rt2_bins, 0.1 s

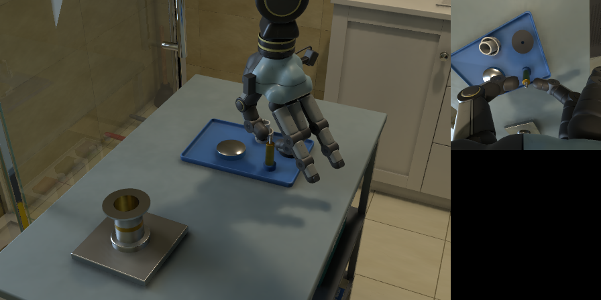R 665 -21 908, 0 0 -100, -95 30 0, 24, tips 0 -24 158, 30 125 157, 0 23 160, -30 125 157. Camera 289 726 1462, 44 -70 -57, -85 -53 0

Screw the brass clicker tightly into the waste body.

0 128 128 128 128 128 128 230 128 128 128 128 128 128 128 127 128 128 128 128
